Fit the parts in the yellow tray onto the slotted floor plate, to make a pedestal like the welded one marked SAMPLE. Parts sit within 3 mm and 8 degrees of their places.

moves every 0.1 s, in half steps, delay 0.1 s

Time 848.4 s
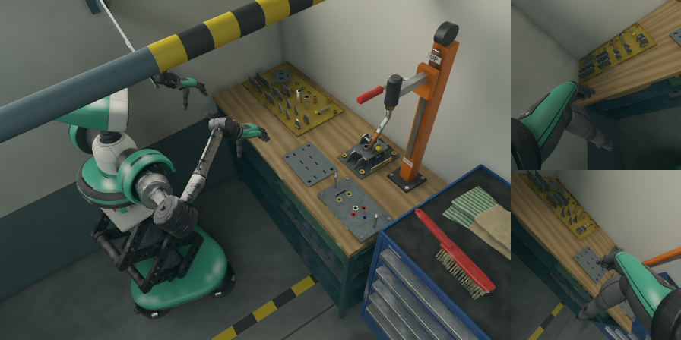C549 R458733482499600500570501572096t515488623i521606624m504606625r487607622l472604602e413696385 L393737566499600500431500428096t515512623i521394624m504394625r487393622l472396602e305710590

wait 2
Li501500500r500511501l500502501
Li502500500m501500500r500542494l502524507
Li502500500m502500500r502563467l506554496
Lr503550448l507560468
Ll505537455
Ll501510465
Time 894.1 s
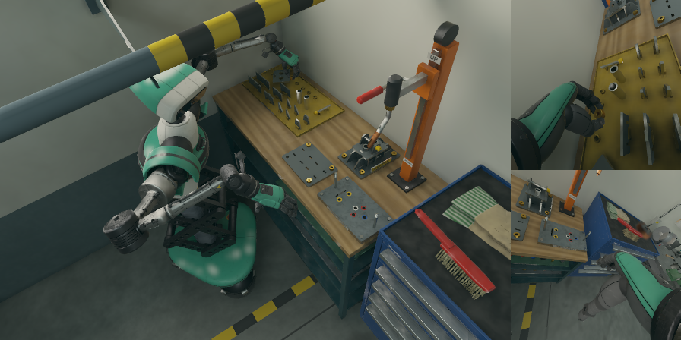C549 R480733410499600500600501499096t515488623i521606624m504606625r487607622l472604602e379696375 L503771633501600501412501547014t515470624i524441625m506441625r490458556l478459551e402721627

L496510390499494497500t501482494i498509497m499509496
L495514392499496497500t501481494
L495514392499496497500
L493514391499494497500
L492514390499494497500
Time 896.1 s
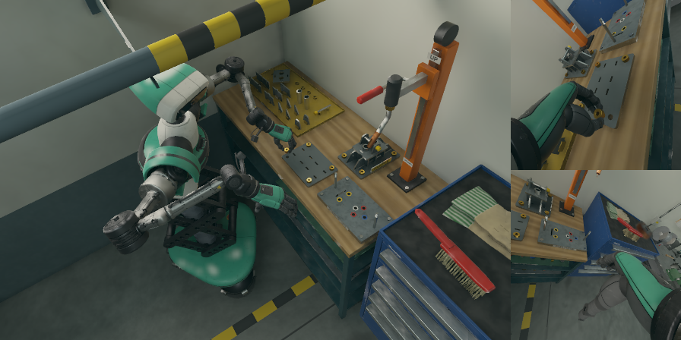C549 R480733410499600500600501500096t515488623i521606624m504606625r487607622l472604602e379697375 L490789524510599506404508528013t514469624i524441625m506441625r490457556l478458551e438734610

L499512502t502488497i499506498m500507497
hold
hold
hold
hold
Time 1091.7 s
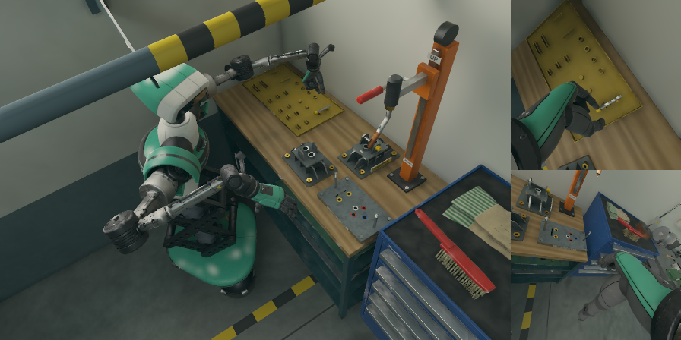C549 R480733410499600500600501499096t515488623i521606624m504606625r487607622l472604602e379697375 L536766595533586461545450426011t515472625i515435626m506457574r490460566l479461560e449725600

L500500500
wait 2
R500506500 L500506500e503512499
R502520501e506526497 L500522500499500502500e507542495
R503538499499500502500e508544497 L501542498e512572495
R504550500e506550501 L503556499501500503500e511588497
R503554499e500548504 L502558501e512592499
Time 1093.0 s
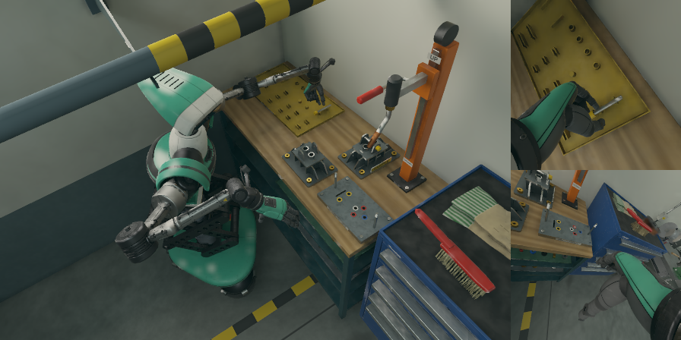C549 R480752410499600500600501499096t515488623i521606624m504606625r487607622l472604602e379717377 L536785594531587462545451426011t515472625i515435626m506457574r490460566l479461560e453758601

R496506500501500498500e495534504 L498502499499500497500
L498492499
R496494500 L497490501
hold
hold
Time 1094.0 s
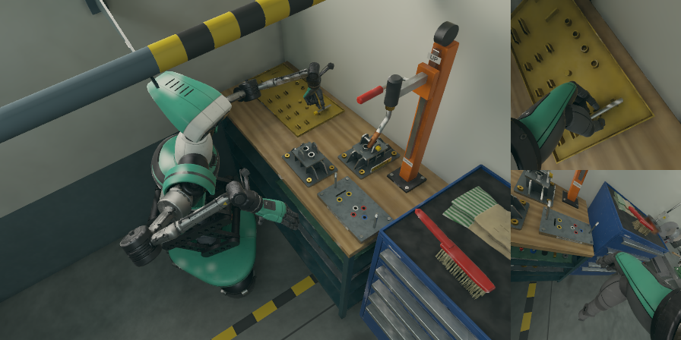C549 R480753410500600500600500499096t515488623i521606624m504606625r487607622l472604602e378721377 L536791595533586462545450426011t515472625i515435626m506457574r490460566l479461560e451761605

L500516500
hold
hold
Lt500496500i500503500
Lt500494500i500505500
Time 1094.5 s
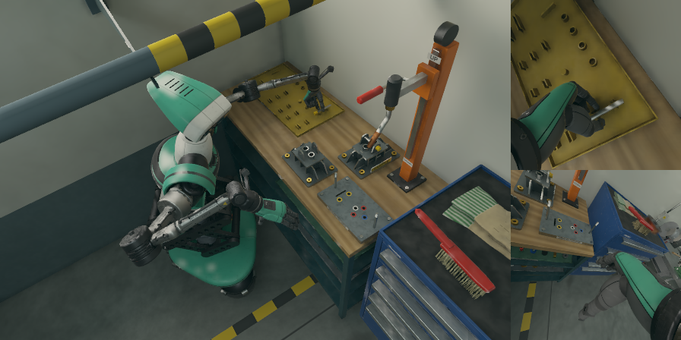C549 R480753410499600500600501499096t515488623i521606624m504606625r487607622l472604602e378721377 L536794595533586462545450426011t515472625i515435626m506457574r490460566l479461560e451762605

Lt500494500i500506500
Lt500494500i501506500
Lt500495500i501506500
Li500501500
Lt501490496i502510496m500500499r500500499l500500499
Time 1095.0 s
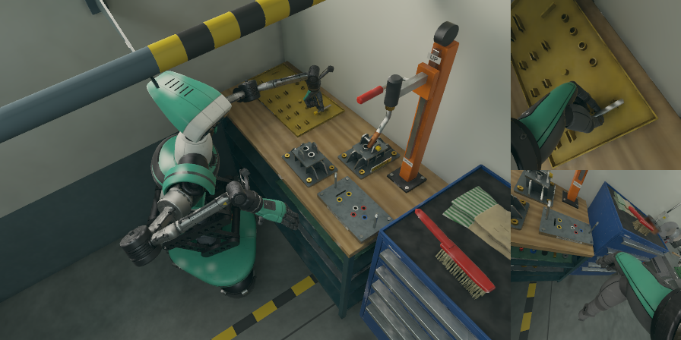C549 R480753410499600500600501499096t515488623i521606624m504606625r487607622l472604602e378721377 L536794595533586462545450426001t515465625i516442626m506457574r490460566l479461560e451762605

Lt502481492i503519491m500500497r500500497l500500497
Lt503475489i505526488l501500497
Lm500500497r500500497
Li505524489m500500497r500500497l501499498
Lm500500497l501500498
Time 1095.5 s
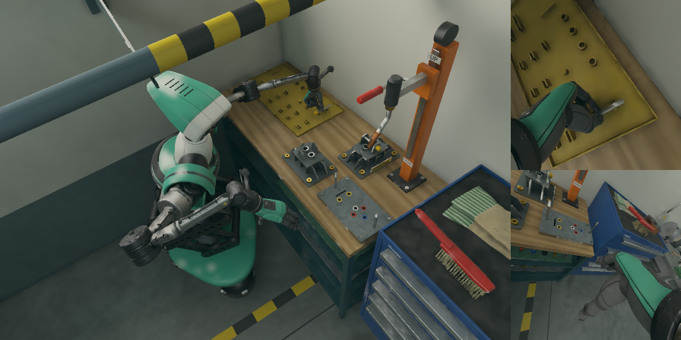C549 R480753410499600500600501499096t515488623i521606624m504606625r487607622l472604602e378721377 L536794595533586462545450426000t515464624i516443625m506456571r490460562l479461557e451762605

Lm500500497r500500497l500500498
Lm500500497l500500498
L498496499m500500497r500499497l500500498
L498490499
L500480500m500500497r500499498l500499498
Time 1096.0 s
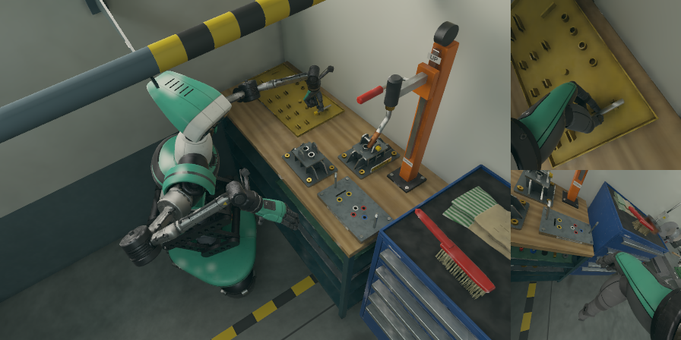C549 R480753410499600500600501499096t515488623i521606624m504606625r487607622l472604602e378721377 L536794595533586462545450426000t515463624i516443625m506456566r490459558l479460553e451761605

L500472500
L497456501
L496440498m500499498r499499499l500499499e504462505
L490424493e502446510
L481414485e494436515
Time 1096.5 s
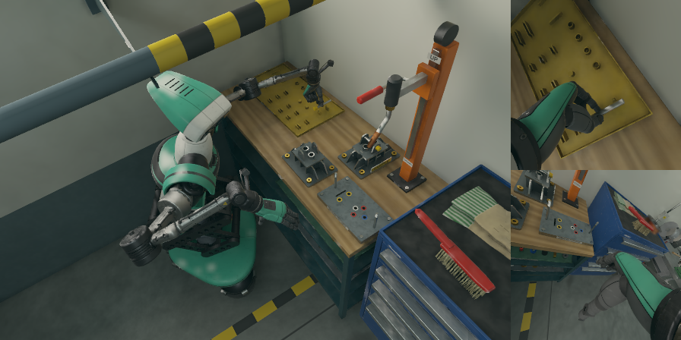C549 R480753410499600500600501499096t515488623i521606624m504606625r487607622l472604602e378721377 L535782595533586462545450426000t515463624i516443625m506455563r490458557l478459551e452754605

L469418477r500498499e485434519
L465430473e478436520
L469450477e481452515
L478468486e483468511
L488484492
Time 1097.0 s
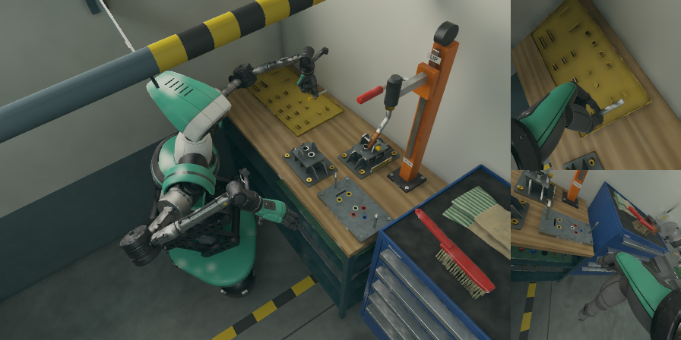C549 R480753410499600500600501499096t515488623i521606624m504606625r487607622l472604602e379721377 L528765589533586462545450426000t515463624i516443625m506455562r490457556l478458551e448739610

hold
hold
hold
hold
B500496502
B501489505
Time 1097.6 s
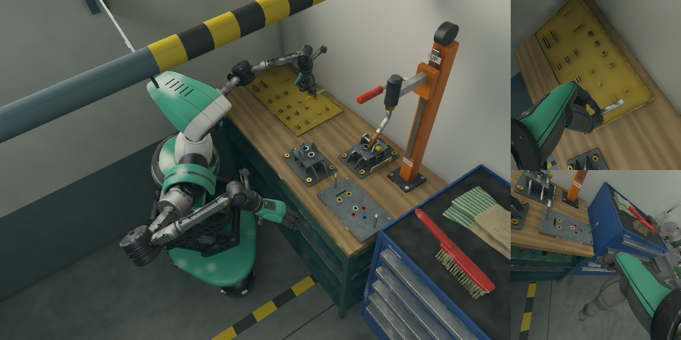C549 R480753410499600500600501499096t515488623i521606624m504606625r487607622l472604602e379721377 L527764588533586462546450426000t515463624i516443625m506455562r490457556l478458551e447739609

B501481509
B502474512
B503467516
B503461519
B503454522
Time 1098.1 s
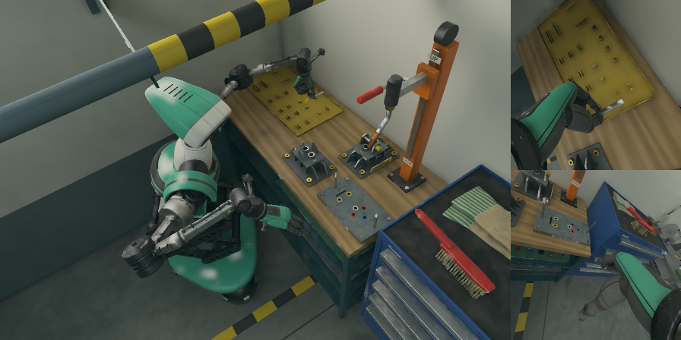C549 R485753401499600500600501504096t515488623i521606624m504606625r487607622l472604602e386721362 L524764582534586463549450429000t515463624i516443625m506455562r490457556l478458551e443739598

B504448524
B505444527
B506440529
B506436531
B506434532
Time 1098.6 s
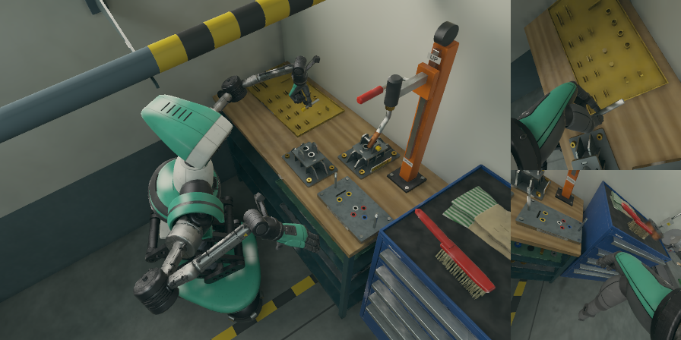C549 R497753383499600500599501514096t515488623i521606624m504606625r487607622l472604602e404721332 L518764566538586467556450434000t515463624i516443625m506455562r490457556l478458551e436739573

B506432532
B506431532
B506432533
B506434532
B506436531
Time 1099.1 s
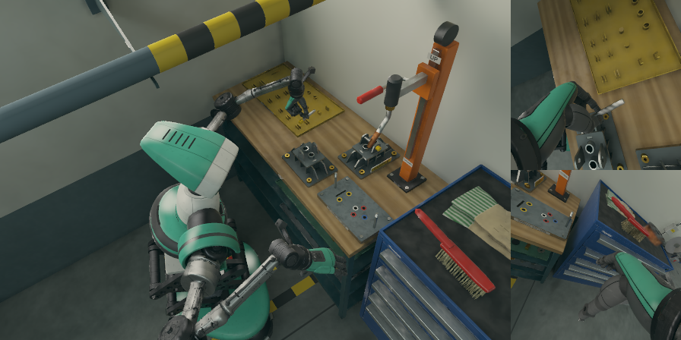C549 R515753361499600500597501526096t515488623i521606624m504606625r487607622l472604602e428721300 L513763546542586472563450441000t515463624i516443625m506455562r490457556l478458551e430739543

B505438529
B505442528
B505447526
B504452523
B503458520
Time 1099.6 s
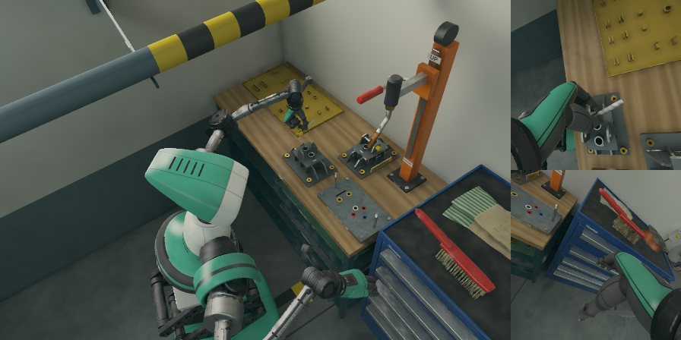C549 R532753345499600500593501536096t515488623i521606624m504606625r487607622l472604602e452721276 L511763528544586476569450448000t515463624i516443625m506455562r490457556l478458551e429739518

B503464517
B502471513
B501479510
B501487506
B500494503
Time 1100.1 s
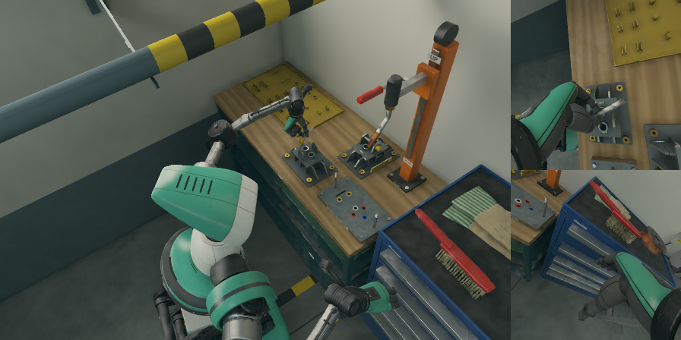C549 R542754337499600500591501541096t515488623i521606624m504606625r487607622l472604602e463721266 L510763519545587479572450452000t515463624i516443625m506455562r490457556l478458551e429739506

hold
hold
hold
hold
L492498489504506505500e493490501
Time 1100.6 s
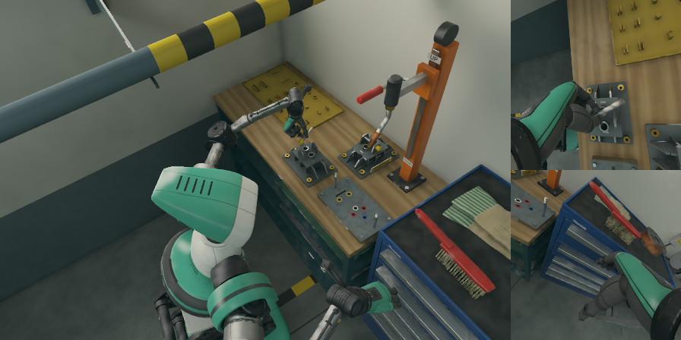C549 R542753338499600500591501541096t515488623i521606624m504606625r487607622l472604602e463721266 L510764519546586479572450452000t515463624i516443625m506455562r490457556l478458551e429739506

L481498481511512510500e481478502
L472496472516516513500e481470502
L468496466519520516500e478464500
L466498462520522517500e478458500
Re498500499 L464498461520524517500e478458495
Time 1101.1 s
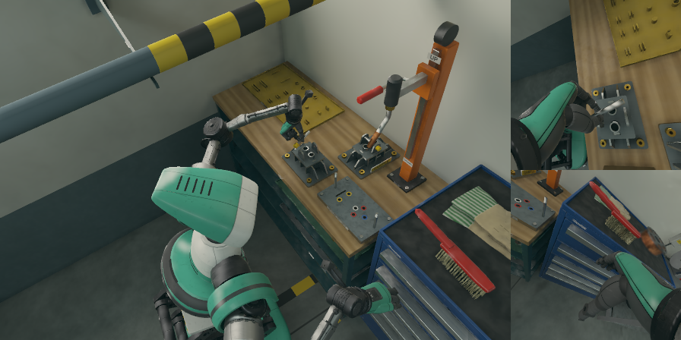C549 R542753337499600500591501541096t515488623i521606624m504606625r487607622l472604602e463721266 L503764513533593485569465437000t515463624i516443625m506455562r490457556l478458551e423730506

L464500461519524519500e483462494
L464498461519522519500e488454489
L464502461521522520500e488458489
L465508464519522519500e489466490
L471534469516520517500e496486495
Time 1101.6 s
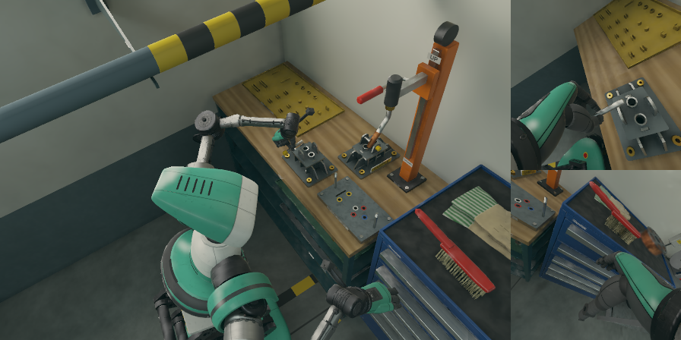C549 R542753337499600500591501541096t515488623i521606624m504606625r487607622l472604602e463721266 L493765503515599498557490418000t515463624i516443625m506455562r490457556l478458551e419720504

L479554476511514513500e502502501
L487552486505508507500
L496536495
L498520499500500500500
L500508500
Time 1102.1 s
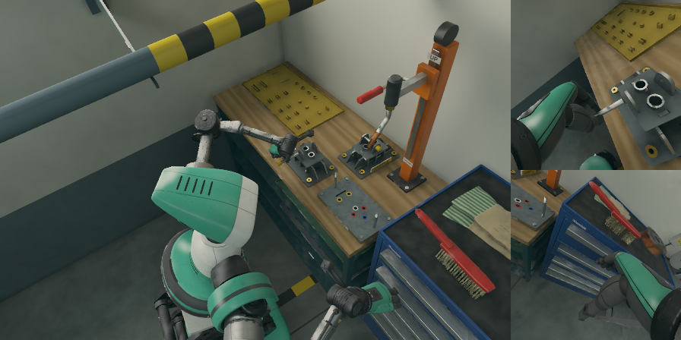C549 R542753338499600500591501541096t515488623i521606624m504606625r487607622l472604602e463721266 L488776499507600504549500413000t515463624i516443625m506455562r490457556l478458551e420722504

hold
L500500500
hold
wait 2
L504496502502500496500
L509494505504500493500
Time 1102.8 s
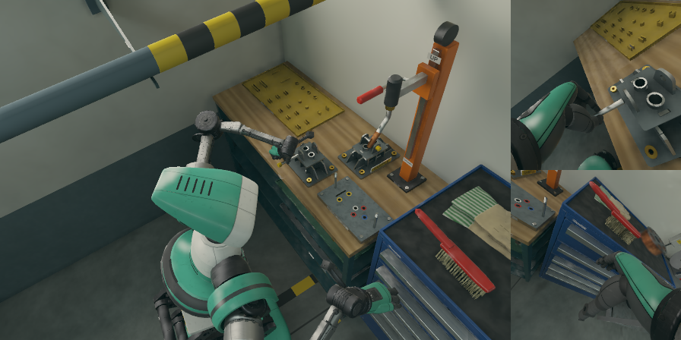C549 R542753338499600500591501541096t515488623i521606624m504606625r487607622l472604602e463721266 L489777499508600505550500413000t515463624i516443625m506455562r490457556l478458551e420722504

L509496505
L509498505502500496500
L507498504
L508498502
L506498501
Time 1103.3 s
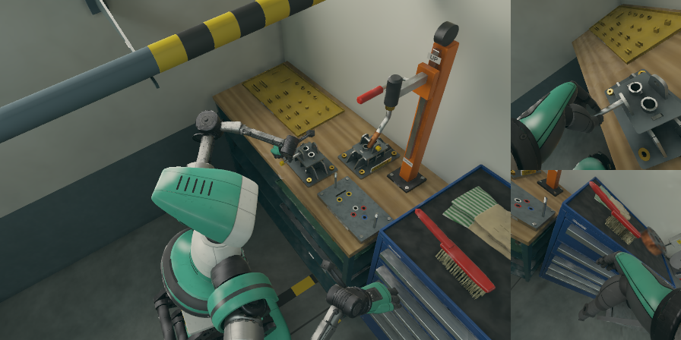C549 R542753338499600500591501541096t515488623i521606624m504606625r487607622l472604602e463721266 L492777500511599506550500413000t515463624i516443625m506455562r490457556l478458551e421722504

L504498500
hold
hold
L499498502
L498498504
L498500504t504475489
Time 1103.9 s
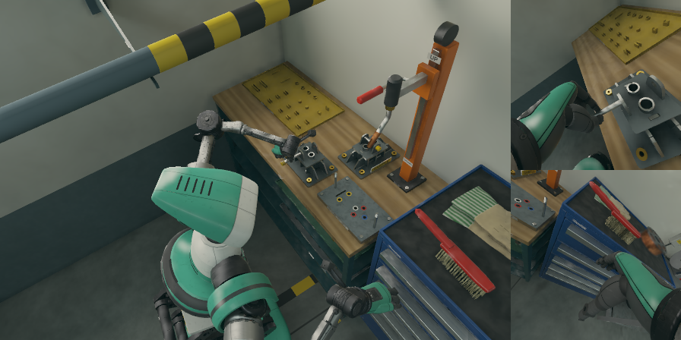C549 R542753338499600500591501541096t515488623i521606624m504606625r487607622l472604602e463721266 L492776500511599506550500413000t515463624i516443625m506455562r490457556l478458551e421722504

hold
L500500500
L503498499
L504498497
hold
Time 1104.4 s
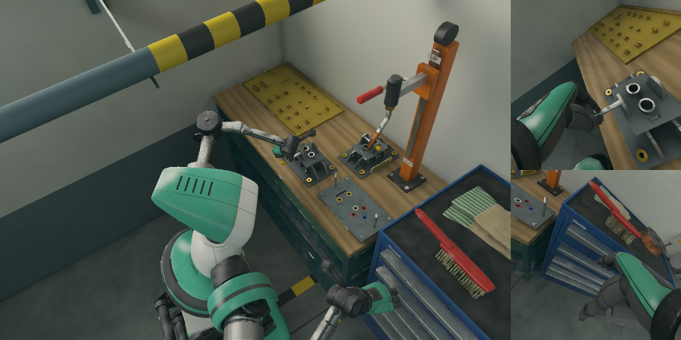C549 R542753338499600500591501541096t515488623i521606624m504606625r487607622l472604602e463721266 L492777501511599506550500413000t515463624i516443625m506455562r490457556l478458551e421722504

L500500500
L499500502
hold
hold
L500498500
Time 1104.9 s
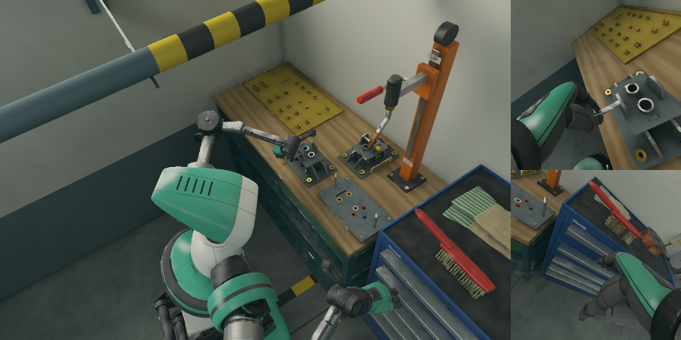C549 R542753338499600500591501541096t515488623i521606624m504606625r487607622l472604602e463721266 L493777501511599506550500413000t515463624i516443625m506455562r490457556l478458551e421722504

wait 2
L504498502499500502500
L507498504
L511498506
L514498507
L520498510
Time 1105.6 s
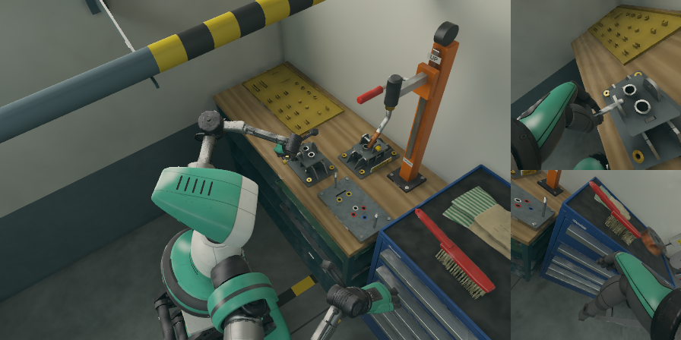C549 R542753338499600500591501541096t515488623i521606624m504606625r487607622l472604602e463721266 L495777502510599506550500413000t515463624i516443625m506455562r490457556l478458551e423721503

L525498513
L527500514e520492492
L527498514
L517498511
L511500506501502498500
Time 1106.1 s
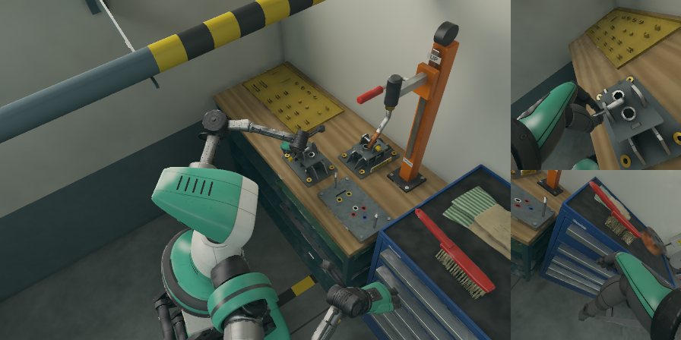C549 R542753337499600500591501541096t515488623i521606624m504606625r487607622l472604602e463721266 L501776505510599506550500413000t515463624i516443625m506455562r490457556l478458551e428720502

L504502502505502491500
L498504499508500484500
L494506499510500480500
L496508500510500480500
L496508498510500480500
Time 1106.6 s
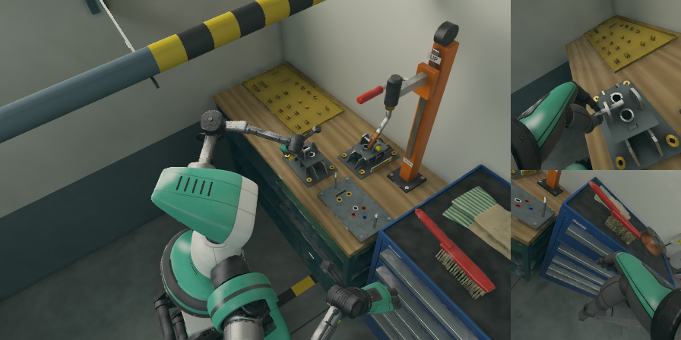C549 R542753337499600500591501541096t515488623i521606624m504606625r487607622l472604602e463721266 L501777505523596513549500413000t515463624i516443625m506455562r490457556l478458551e424722504

L496508498510500480500
L496508500510500480500
L496508500510500480500t503482493i503518493
Lt501493498i501506498e490502502
L502504501502500496500t500501500i500499500
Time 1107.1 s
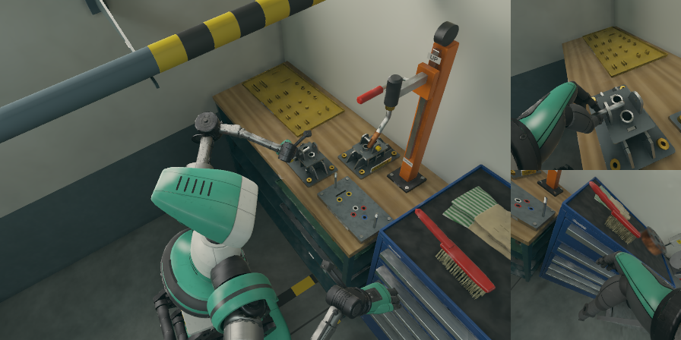C549 R541753337499600500591501541096t515488623i521606624m504606625r487607622l472604602e463721266 L500777505538590521549499413000t515464624i516443625m506455562r490457556l478458551e418724505

Li500499500
Lt501501500i500499500
Lt501502500i500498500
Lt500505500i499495500m500500502r500501501l500501501
Lt500505500r500501502
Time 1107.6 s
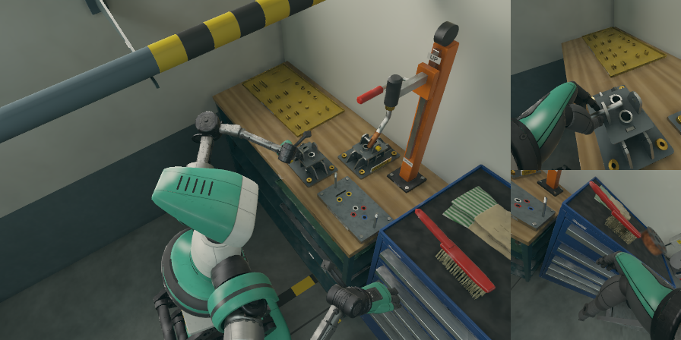C549 R542753338499600500591501541096t515488623i521606624m504606625r487607622l472604602e463721266 L501778505538590521549499413006t515468624i516439626m507455563r490457556l478459551e419724505

Lm500501507r500502506l501502505
Lm500503506r500501504l501501504
L500496500t500501500i500498500m500501507r500501506
L499478502t500502500m500500505r500501505l500500502
L501460503r500502503
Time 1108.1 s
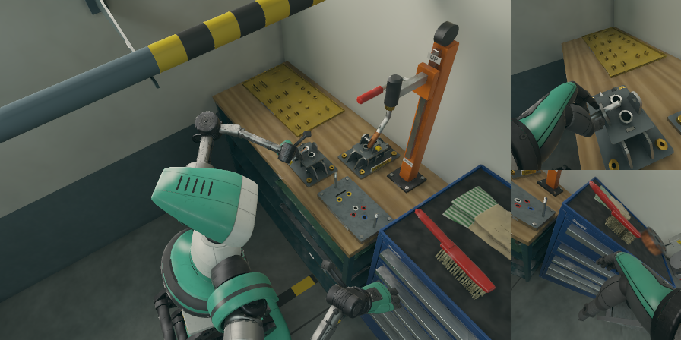C549 R542753338499600500591501541096t515488623i521606624m504606625r487607622l472604602e463721266 L501776505538590521549499413011t515472624i515434626m507457572r490459564l478460556e418723505

L512456506498500504500r500500502l500500502
L524464510494500511500m500500501r500500501
L535486516494500512500l500500502
L536508517495502513500e538488488
L521522511l501500501e527494491
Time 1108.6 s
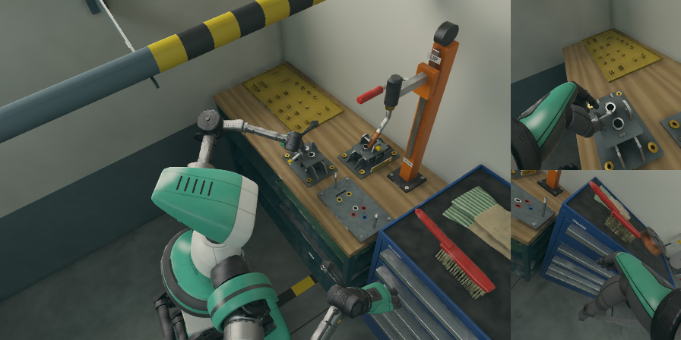C549 R542753337499600500591501541096t515488623i521606624m504606625r487607622l472604602e463721266 L507770508530594517548500412012t515473624i515434626m507457574r490460566l478461559e425720503

L505524503499500502500l501500501
L500518500
L498510499
L500504500
hold
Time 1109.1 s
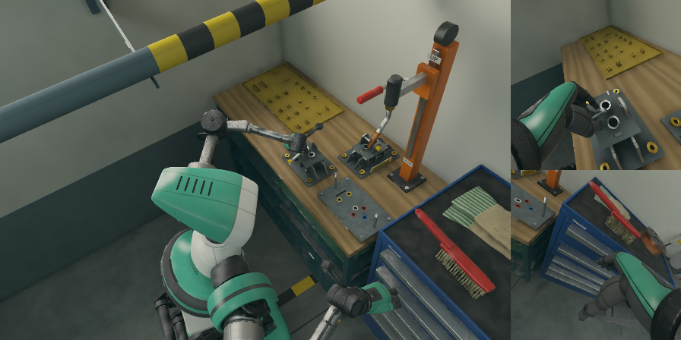C549 R542753337499600500591501541096t515488623i521606624m504606625r487607622l472604602e463721266 L508774509530594516548500412012t515473624i515434626m507457574r490460566l479461559e426720502

hold
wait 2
L494500499
L490502497500502500500t500497500i500504500
Lt500495500i500506500
Li501507500
